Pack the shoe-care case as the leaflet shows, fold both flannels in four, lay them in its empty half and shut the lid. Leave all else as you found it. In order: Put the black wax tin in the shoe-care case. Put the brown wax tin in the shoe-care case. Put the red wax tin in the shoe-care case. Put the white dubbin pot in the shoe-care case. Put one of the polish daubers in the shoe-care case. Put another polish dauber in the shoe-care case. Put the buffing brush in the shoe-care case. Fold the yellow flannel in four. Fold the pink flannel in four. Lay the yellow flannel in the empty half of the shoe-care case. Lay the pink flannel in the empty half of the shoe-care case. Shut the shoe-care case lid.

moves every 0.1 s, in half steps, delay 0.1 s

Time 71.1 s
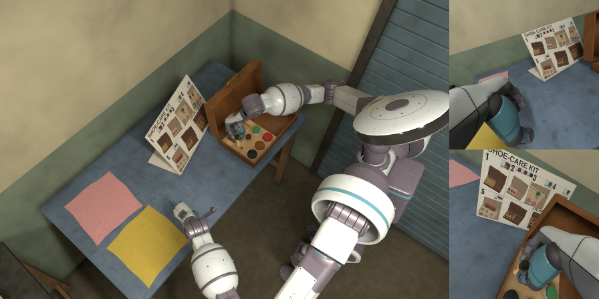C559 R510863486517595476427529562019t522538653i530578654m506577654e624829528 L457873389516596523580502439050t521477653i530407655m505407655e520808259

R519564518511496491500 L491512460473498517500
R510558508506498495500 L491508471480498514500
R503538503 L493508479486500508500
L496506486492500506500
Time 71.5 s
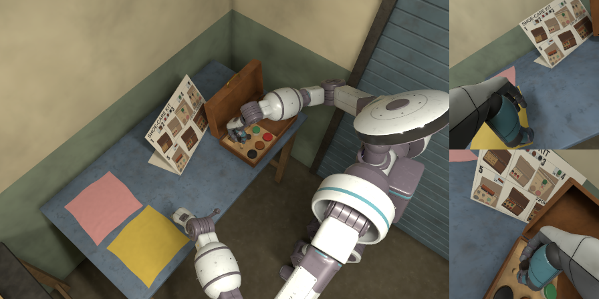C559 R514876490526595485427529562019t522538653i530578654m506577654e625829528 L453876379502600503580500441050t521477653i530407655m505407655e520805258

hold
L501502497498500501500
hold
L500500500
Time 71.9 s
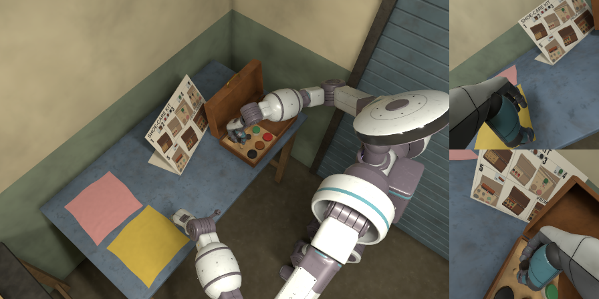C559 R514877490526596486427529562019t522538653i530578654m506577654e625830527 L453877378500600500580500440050t521477653i530407655m505407655e520805257

R500502500
R498508501
R499512503
R499514503
R497512503
